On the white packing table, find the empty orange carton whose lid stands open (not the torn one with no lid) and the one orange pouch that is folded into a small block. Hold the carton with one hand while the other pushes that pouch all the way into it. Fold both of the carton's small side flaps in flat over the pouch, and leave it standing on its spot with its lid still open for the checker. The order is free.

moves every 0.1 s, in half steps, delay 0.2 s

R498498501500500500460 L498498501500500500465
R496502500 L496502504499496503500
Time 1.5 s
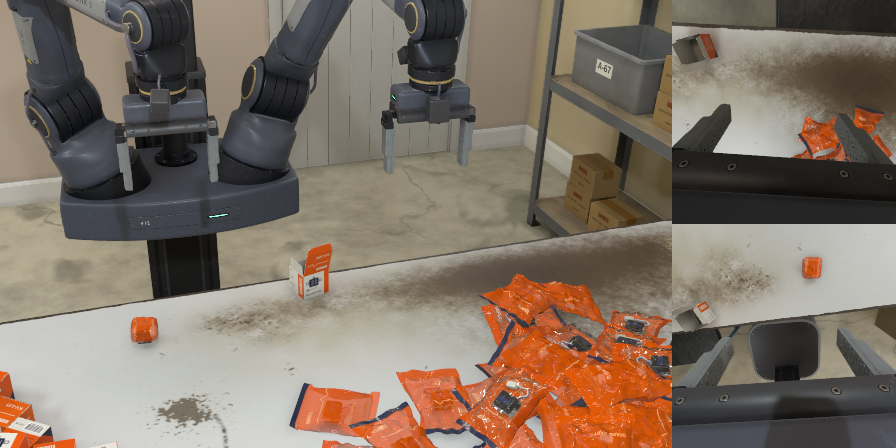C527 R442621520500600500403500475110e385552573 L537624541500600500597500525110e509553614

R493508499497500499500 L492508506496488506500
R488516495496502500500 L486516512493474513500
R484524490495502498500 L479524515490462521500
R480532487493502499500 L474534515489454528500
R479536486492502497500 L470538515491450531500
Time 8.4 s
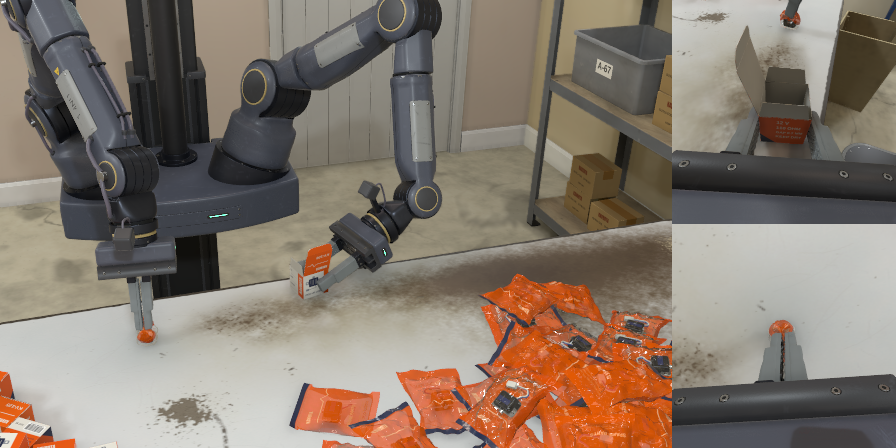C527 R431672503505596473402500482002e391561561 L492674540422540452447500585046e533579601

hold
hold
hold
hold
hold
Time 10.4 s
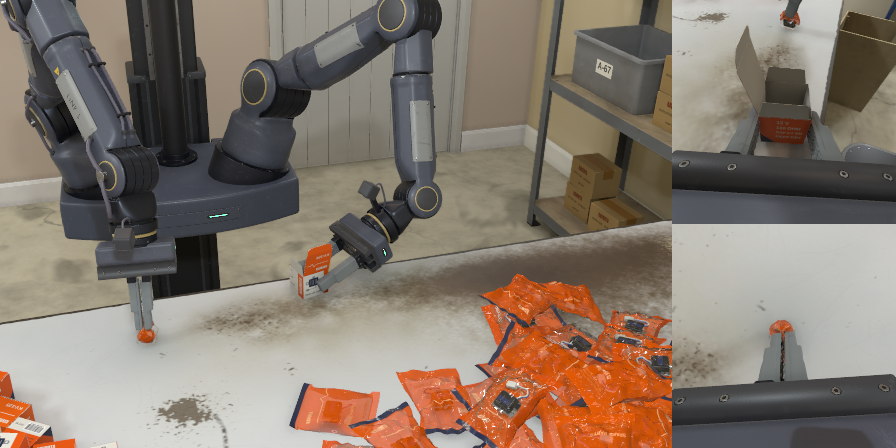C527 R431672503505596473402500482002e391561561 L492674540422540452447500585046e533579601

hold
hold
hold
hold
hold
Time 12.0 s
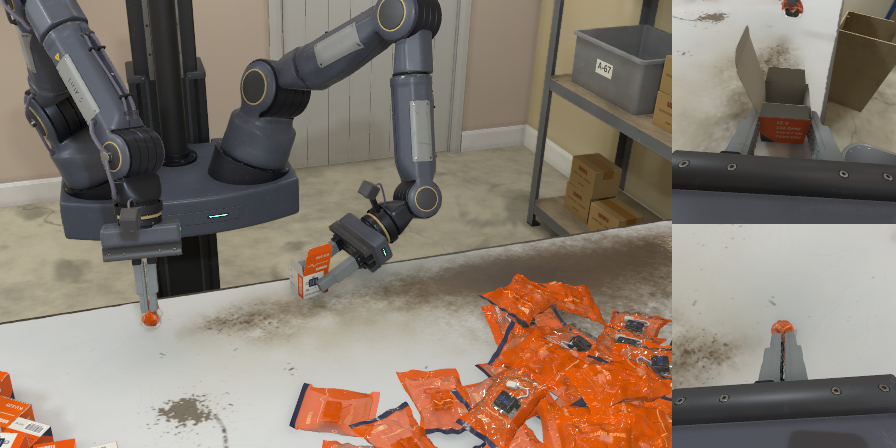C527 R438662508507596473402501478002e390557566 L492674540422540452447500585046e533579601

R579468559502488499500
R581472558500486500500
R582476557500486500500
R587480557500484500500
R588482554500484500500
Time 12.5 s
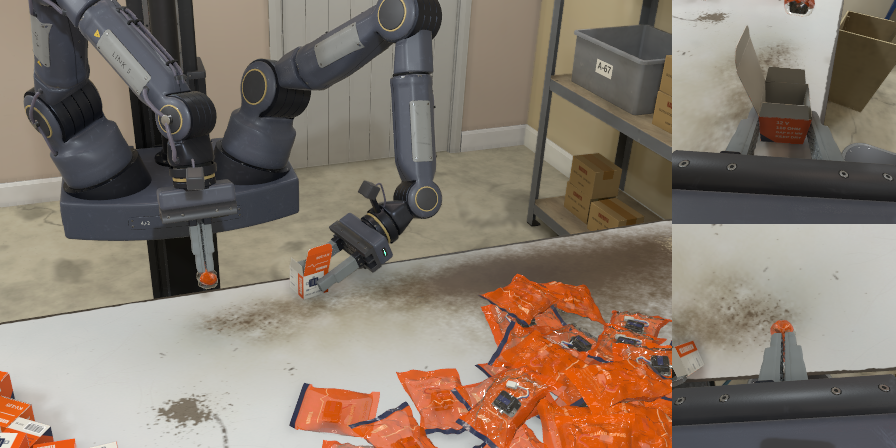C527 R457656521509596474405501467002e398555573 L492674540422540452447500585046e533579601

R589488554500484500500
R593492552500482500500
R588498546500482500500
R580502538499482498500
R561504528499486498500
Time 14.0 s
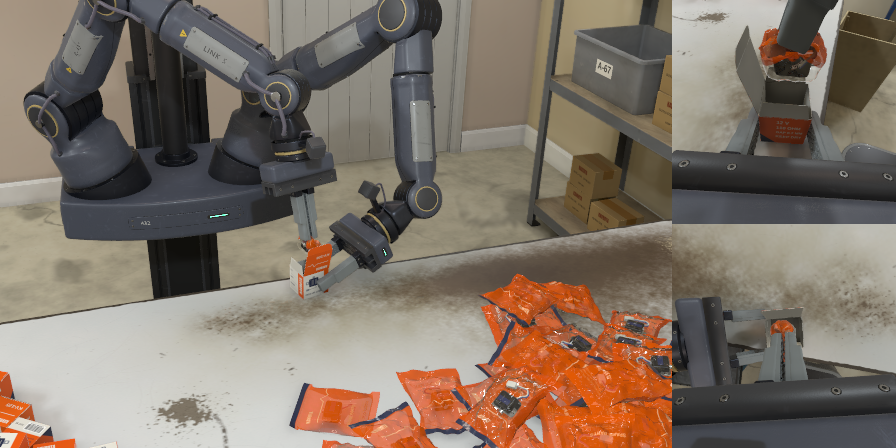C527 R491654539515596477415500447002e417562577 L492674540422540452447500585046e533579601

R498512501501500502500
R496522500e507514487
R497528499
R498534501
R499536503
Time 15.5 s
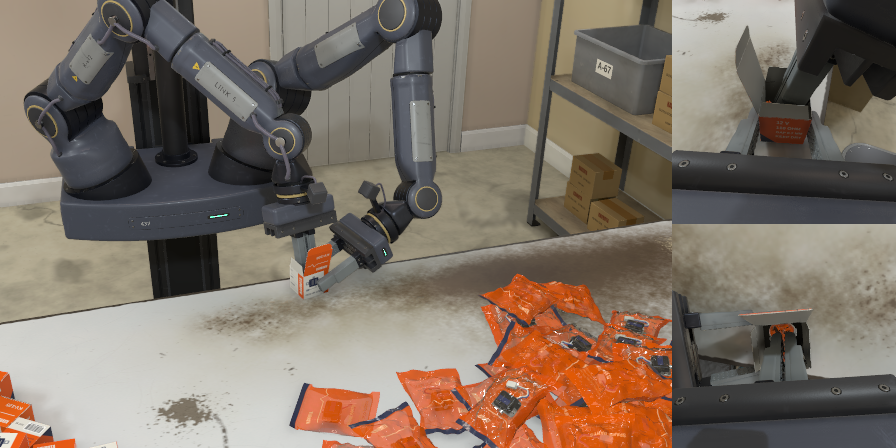C527 R491672539514596477415500447005e423569573 L492674540422540452447500585046e533579601

hold
hold
R498494501
R498486501
R500474500
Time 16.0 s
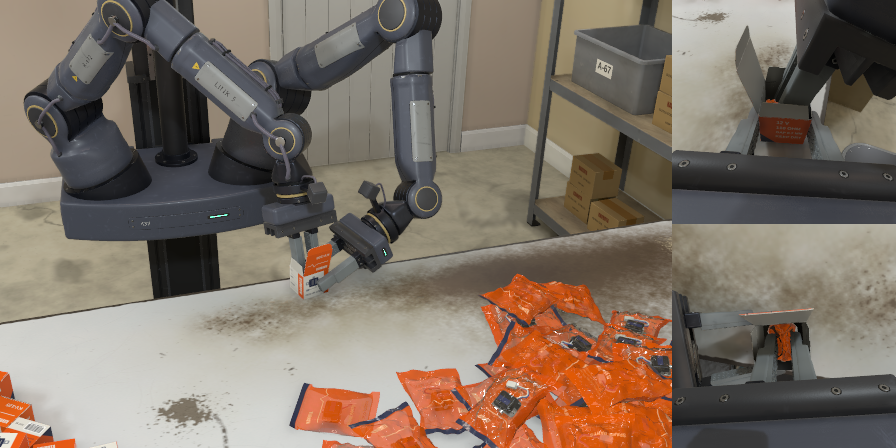C527 R491672539514596477415500447013e423569573 L492674540422540452447500585046e533579601

R500466500
R502462499
R499464498500500500540
R499472498500500500540
R499480498500500500540
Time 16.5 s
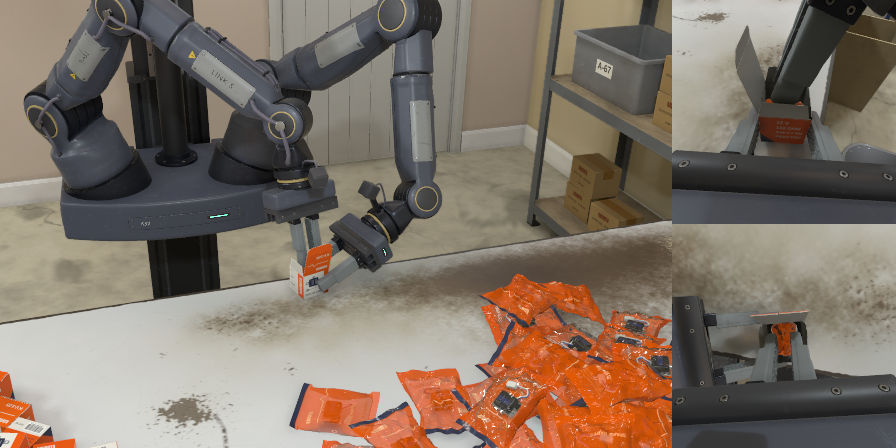C527 R492663538514596477415500447013e420566574 L492674540422540452447500585046e533579601

R500490500500500500540
R498496501500500500540
R496498502500500500531
hold
hold
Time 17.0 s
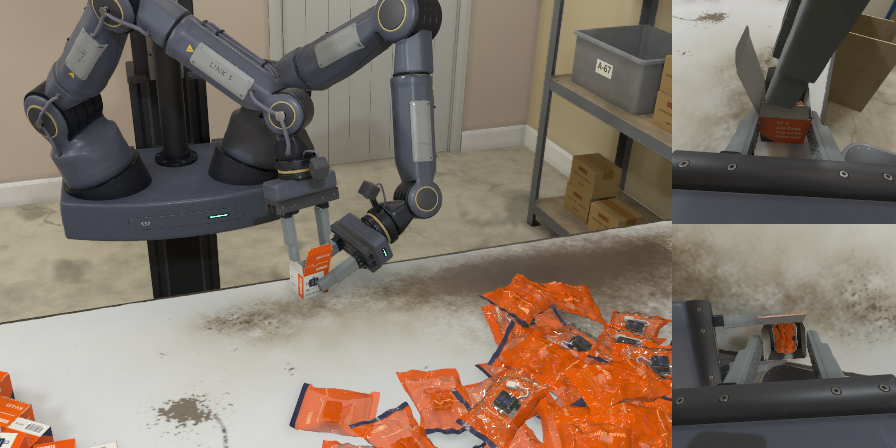C527 R492661538514596477415500447053e420565574 L492674540422540452447500585046e533579601

hold
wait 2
R499504503
R499508503
R500514500
R500514500
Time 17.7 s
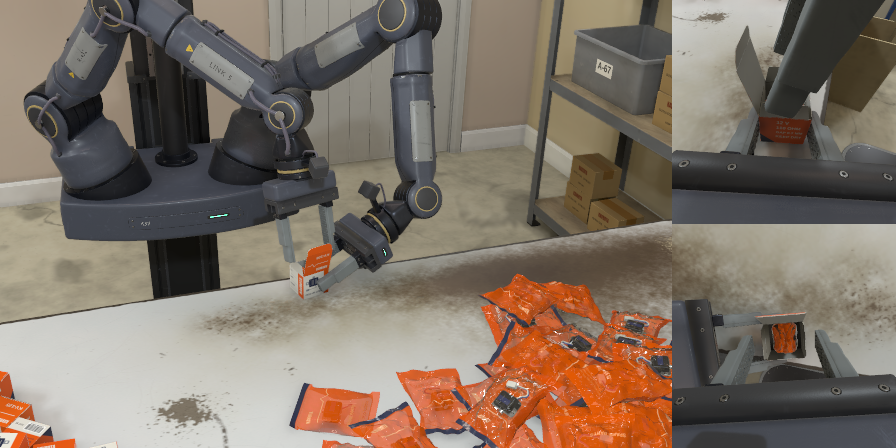C527 R492662538514596477415500447064e420566574 L492674540422540452447500585046e533579601

R498512501
R498510501
hold
hold
R498498501499500498460
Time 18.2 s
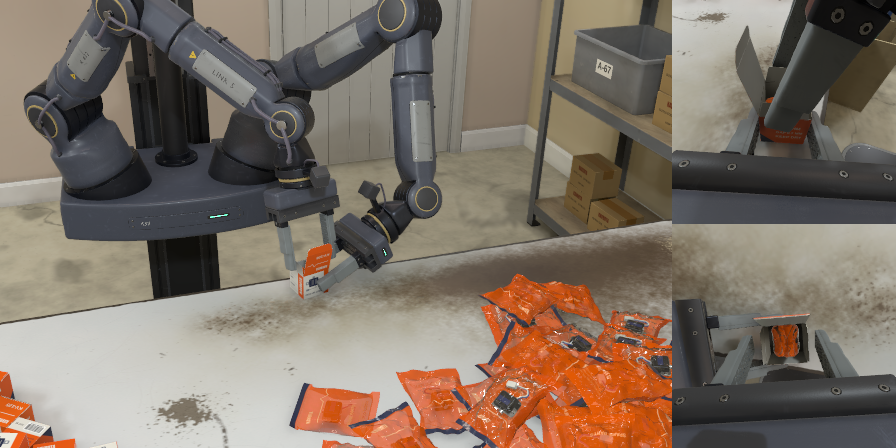C527 R492666538514596477415500447064e422567574 L492674540422540452447500585046e533579601

R498498501499500498460
R498498501500500500460
hold
R496498502500500500460
R496498502500500500473
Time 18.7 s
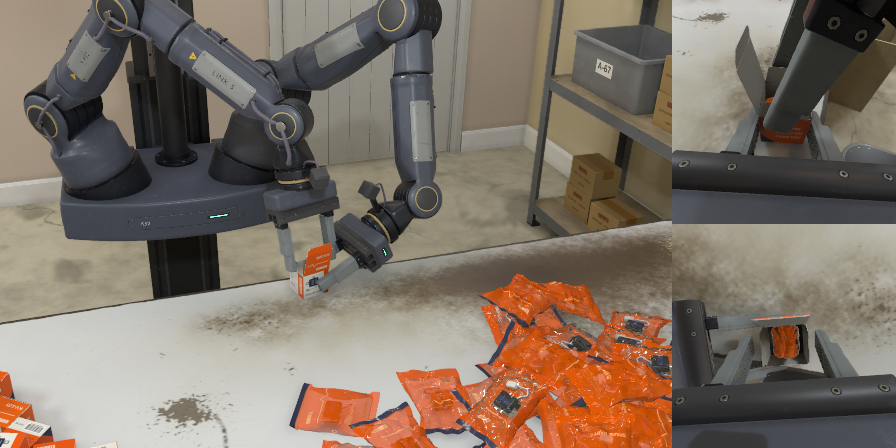C527 R492666538514596477415500447051e421567574 L492674540422540452447500585046e533579601

hold
hold
R499500503
R499504503
R498506501
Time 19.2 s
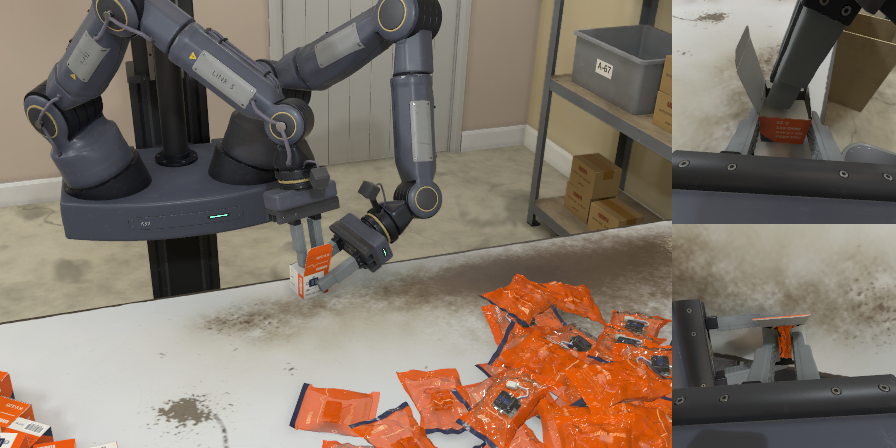C527 R492665538514596477415500447017e421567574 L492674540422540452447500585046e533579601

R498506501
R498506501
hold
R498500501
R498492501
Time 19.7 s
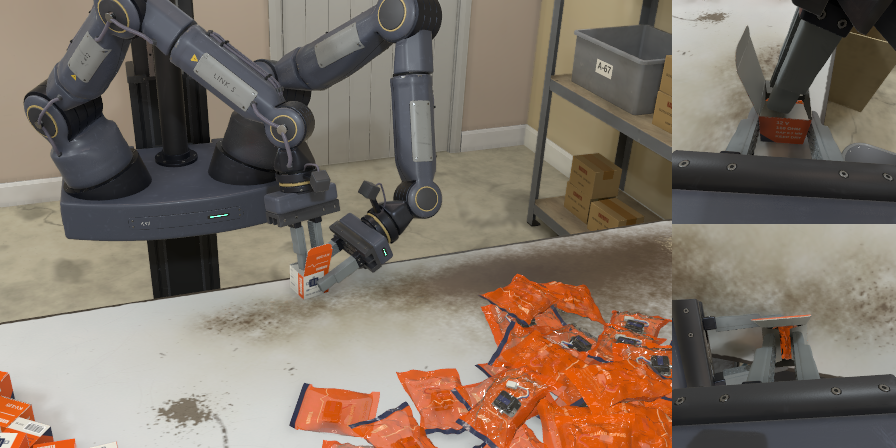C527 R492667538514596477415500447017e422568574 L492674540422540452447500585046e533579601

R496486502
R498482501
R498484501
R498488501
hold
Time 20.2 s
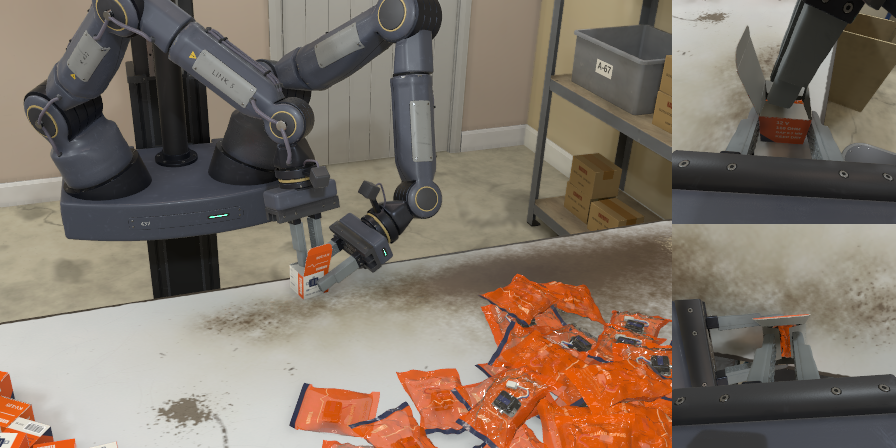C527 R492664538514596477415500447017e421567574 L492674540422540452447500585046e533579601

hold
hold
L498498501499500498516
hold
hold
hold
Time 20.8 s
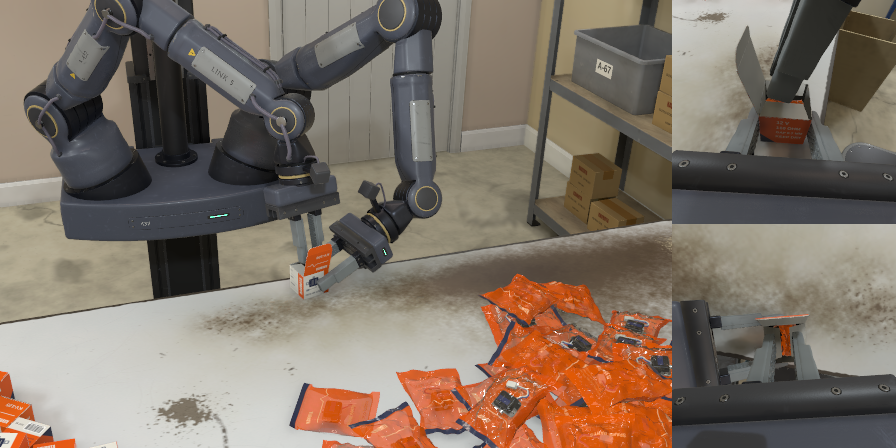C527 R492663538514596477415500447017e421566574 L492674540422540452447500585046e532579601

hold
hold
R493494504 L504494504500498500518
R485486505 L512486510
R470474508500500500540 L526476521
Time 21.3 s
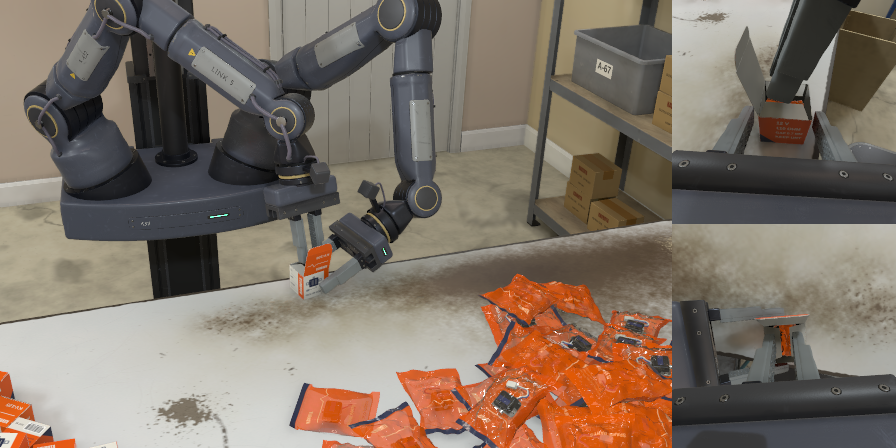C527 R492663538514596477415500447017e420566574 L492673540422540451447500585076e532579602

R453462510500500500540 L544462529
R437454513500500500540 L554454536
R426452517500500500540 L556452537
R424456518500500500540 L547460532
R426458517500500500527 L534470523
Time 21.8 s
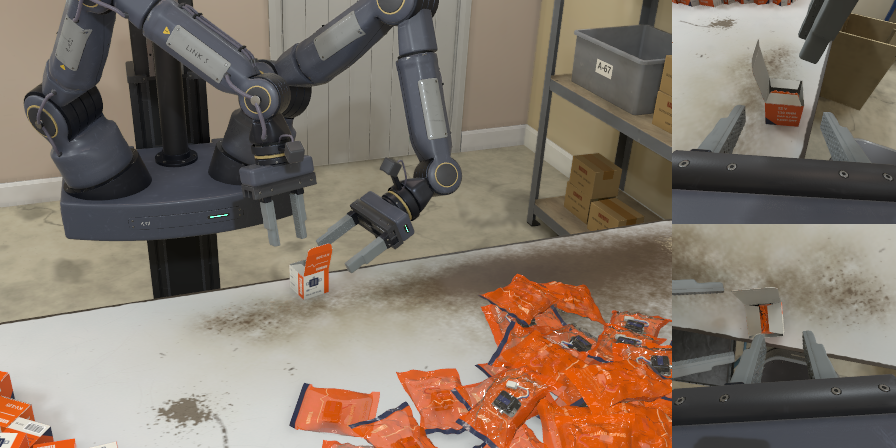C527 R479654541515596477415500447053e408556578 L504664547423540451446500584080e531572610

R442468513 L518482513
R459478512
R475486508
hold
hold
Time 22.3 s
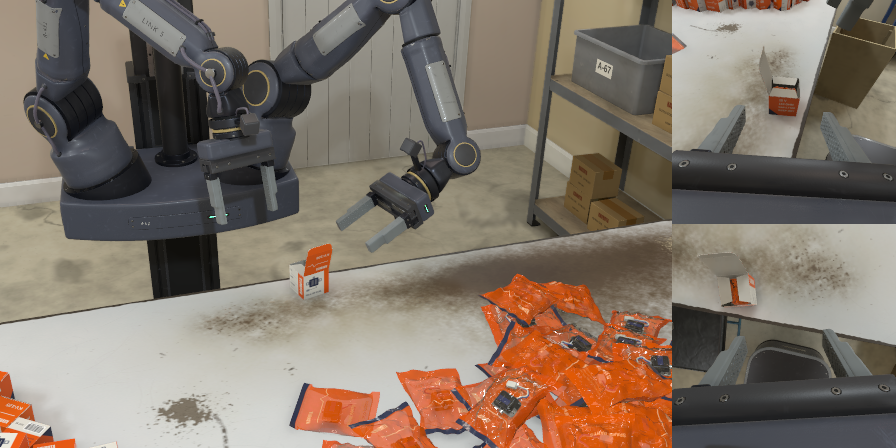C527 R466646544515596477415500447080e394549582 L510660551423540451447500584080e531569613

hold
hold
hold
hold
hold
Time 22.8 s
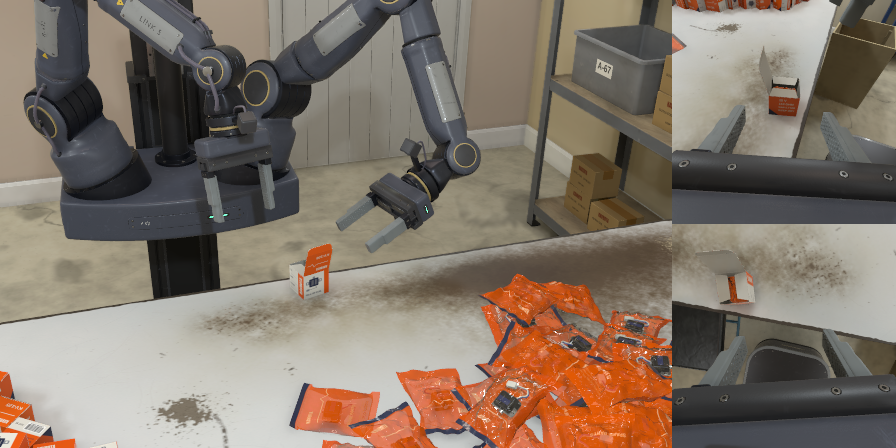C527 R466646544514596477415500447080e394549582 L509660551423540451447500585080e531569613

hold
hold
hold
hold
hold
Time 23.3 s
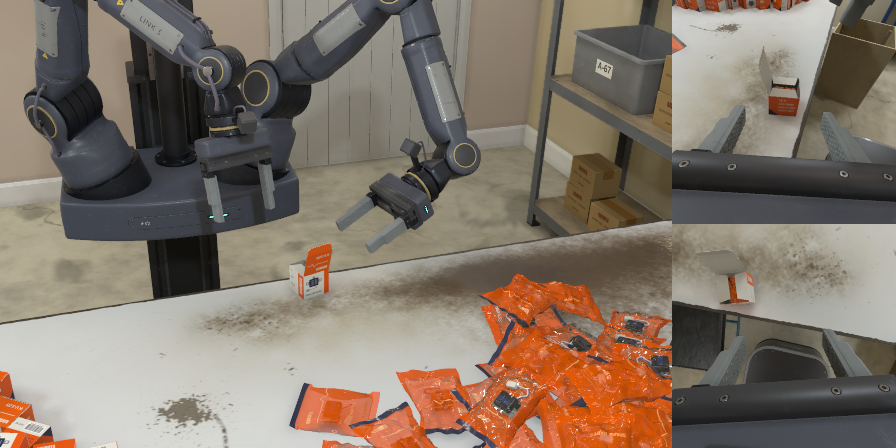C527 R466646544514596477415500447080e394549582 L509660551423540451447500585080e531569613

done
